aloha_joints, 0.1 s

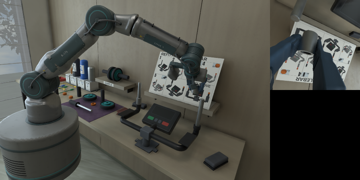R joints 81 42 71 50 60 -93, 313 -687 334, 70 -12 -71, 19 98 2, 33. Torso joints 283. Base. Camera -540 -624 579, 91 26 -32, 29 -96 4
[1.406, 0.732, 1.239, 0.876, 1.055, -1.621, 0.37, 0.283, 0.000, 0.000, 0.000]

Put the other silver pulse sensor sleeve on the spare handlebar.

[1.428, 0.823, 1.072, 0.830, 1.093, -1.550, 0.01, 0.283, 0.000, 0.000, 0.000]
